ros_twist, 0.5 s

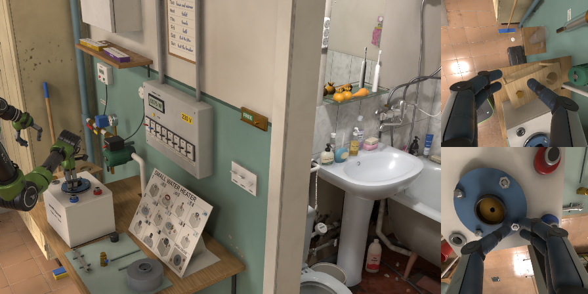R 511 68 238, 0 -2 -100, -27 -96 2, 14, tips 0 -15 145, 12 16 147, -12 16 147. L 550 440 322, 31 14 -94, 87 -44 22, 42, tips 0 30 146, 12 -28 146, -12 -29 147. Base. Camera -408 -1610 1207, 68 62 -40, 67 -74 1

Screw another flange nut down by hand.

right_twist: {linear: {x: -0.003, y: -0.001, z: -0.005}, angular: {x: 0.02, y: -0.01, z: 1.78}}
right_gripper: {position: 0.002}
right_thumb: {thumb_x: 0.000, thumb_y: 0.009, thumb_z: 0.000}
right_index: {index_x: 0.000, index_y: -0.016, index_z: 0.000}
right_middle: {middle_x: 0.000, middle_y: -0.012, middle_z: -0.002}
left_twist: {linear: {x: 0.000, y: 0.000, z: 0.000}, angular: {x: 0.00, y: 0.00, z: 0.00}}
left_gripper: {position: 0.042}
left_thumb: {thumb_x: 0.000, thumb_y: 0.000, thumb_z: 0.000}
left_index: {index_x: 0.000, index_y: 0.000, index_z: 0.000}
left_middle: {middle_x: 0.000, middle_y: 0.000, middle_z: 0.000}
cmd_vel: {linear: {x: 0.000, y: 0.000}, angular: {z: 0.000}}
